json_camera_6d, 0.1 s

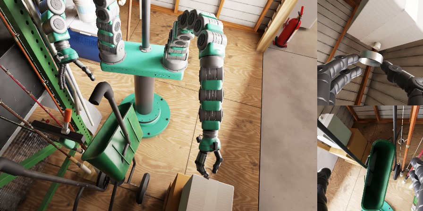R -363 -105 945, 27 91 31, -96 23 16, 126, tips 0 -75 146, 12 74 147, -12 74 147. L 208 271 875, 1 99 12, 92 -5 40, 31, tips 0 25 145, 12 -25 147, -12 -20 146. Camera 1926, 6 -53 -84
{"right": {"position": [-0.363, -0.105, 0.945], "rotation": [-0.078, 0.340, -0.937, -0.961, 0.226, 0.162], "gripper": 0.126, "thumb": [0.000, -0.075, 0.146], "index": [0.012, 0.074, 0.147], "middle": [-0.012, 0.074, 0.147]}, "left": {"position": [0.208, 0.271, 0.875], "rotation": [-0.400, -0.107, 0.910, 0.916, -0.054, 0.397], "gripper": 0.031, "thumb": [0.000, 0.025, 0.145], "index": [0.012, -0.025, 0.147], "middle": [-0.012, -0.020, 0.146]}}

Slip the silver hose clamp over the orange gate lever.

{"right": {"position": [-0.363, -0.105, 0.945], "rotation": [-0.078, 0.340, -0.937, -0.961, 0.226, 0.162], "gripper": 0.126, "thumb": [0.000, -0.075, 0.146], "index": [0.012, 0.074, 0.147], "middle": [-0.012, 0.074, 0.147]}, "left": {"position": [0.184, 0.230, 0.828], "rotation": [-0.431, -0.067, 0.900, 0.902, -0.038, 0.429], "gripper": 0.016, "thumb": [0.000, 0.019, 0.143], "index": [0.012, -0.017, 0.145], "middle": [-0.012, -0.019, 0.145]}}
